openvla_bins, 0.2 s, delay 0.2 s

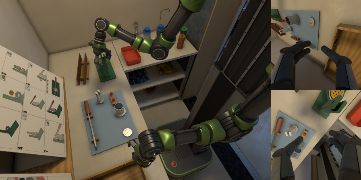R -202 -184 1056, 7 55 83, 51 -74 44, 69, tips 0 -44 146, 12 43 146, -12 43 147. L -12 284 783, -36 12 93, 23 97 -4, 28, tips 0 23 145, 12 -22 147, -12 -22 147. Base. Camera 993, -2 -60 -80

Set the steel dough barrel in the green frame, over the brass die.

144 169 123 124 106 99 141 128 128 128 128 128 128 128 128 128 128 128 128 128 128 128 58 128 128 128 128 128 128 128 128 128 128 128 128
